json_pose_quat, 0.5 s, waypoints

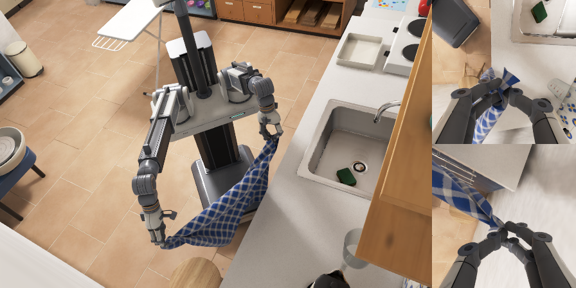R 780 -352 1217, 42 -11 -90, 85 -30 44, 0, tips 0 -2 145, 12 9 148, -12 -4 145. L 510 180 1216, 24 1 -97, 69 70 18, 0, tips 0 4 144, 12 -10 145, -12 -8 146. Camera 1329 -107 2336, -62 4 -78, 28 94 -17
{"right": {"position": [0.780, -0.352, 1.217], "rotation": [0.172, 0.794, 0.565, 0.144], "gripper": 0.000, "thumb": [0.000, -0.002, 0.145], "index": [0.012, 0.009, 0.148], "middle": [-0.012, -0.004, 0.145]}, "left": {"position": [0.510, 0.180, 1.216], "rotation": [0.110, 0.383, 0.916, 0.052], "gripper": 0.000, "thumb": [0.000, 0.004, 0.144], "index": [0.012, -0.010, 0.145], "middle": [-0.012, -0.008, 0.146]}}

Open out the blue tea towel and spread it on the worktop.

{"right": {"position": [0.778, -0.353, 1.208], "rotation": [0.163, 0.801, 0.558, 0.140], "thumb": [0.000, 0.026, 0.126], "index": [0.012, -0.019, 0.133], "middle": [-0.012, -0.022, 0.133]}, "left": {"position": [0.510, 0.179, 1.208], "rotation": [0.104, 0.383, 0.916, 0.050], "thumb": [0.000, -0.023, 0.126], "index": [0.012, 0.010, 0.135], "middle": [-0.012, 0.014, 0.134]}}
